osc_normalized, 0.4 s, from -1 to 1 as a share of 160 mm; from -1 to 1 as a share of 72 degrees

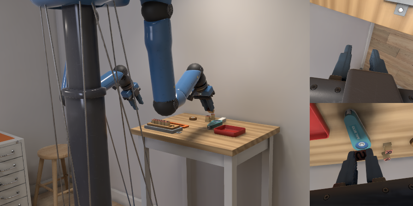R 525 -137 104, 49 -1 -87, -4 100 -4, 20. L 388 227 105, 53 2 -85, -85 2 -53, 37. Base. Camera -938 -1135 475, 72 67 -19, 68 -74 -4

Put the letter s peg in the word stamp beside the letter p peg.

[-0.344, 0.244, -0.002, 0.385, 0.085, -0.365, 1.00, 0.000, 0.000, 0.000, 0.000, 0.000, 0.000, 0.21, 0.000, 0.000, 0.000]
